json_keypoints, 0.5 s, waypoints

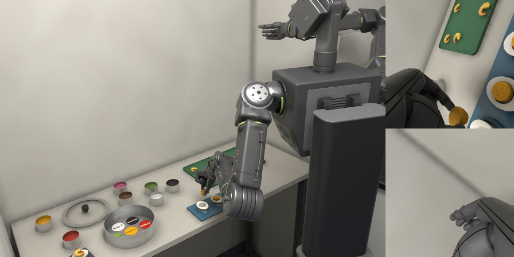R 502 17 655, 51 86 -2, 83 -50 -25, 81, tips 13 -10 103, 18 89 104, 3 90 105, -11 90 102, -24 88 86. L 263 342 86, -2 33 -94, -100 -8 -1, 11, tips 13 -23 104, 13 -57 105, 6 -36 58, -8 -33 52, -17 -33 47. Base. Camera -883 573 871, 90 -16 -40, -20 -98 -6
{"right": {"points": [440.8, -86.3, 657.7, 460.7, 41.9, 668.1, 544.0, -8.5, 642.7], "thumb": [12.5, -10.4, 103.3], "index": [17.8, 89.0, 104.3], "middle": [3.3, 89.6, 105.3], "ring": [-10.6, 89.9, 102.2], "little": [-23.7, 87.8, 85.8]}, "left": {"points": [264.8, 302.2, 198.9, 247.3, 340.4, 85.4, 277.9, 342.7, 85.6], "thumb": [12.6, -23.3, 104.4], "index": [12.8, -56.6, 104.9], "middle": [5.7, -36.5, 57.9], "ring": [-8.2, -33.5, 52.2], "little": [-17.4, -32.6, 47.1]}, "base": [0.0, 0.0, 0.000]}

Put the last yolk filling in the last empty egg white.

{"right": {"points": [440.7, -86.6, 657.6, 460.7, 41.6, 668.1, 544.0, -8.8, 642.7]}, "left": {"points": [248.6, 313.6, 179.9, 232.2, 351.8, 66.9, 251.9, 355.1, 66.9], "thumb": [13.4, -27.6, 103.8], "index": [13.7, -53.2, 104.3], "ring": [-8.3, -33.6, 52.6], "little": [-17.1, -32.6, 47.0]}, "base": [0.1, -0.1, 0.000]}
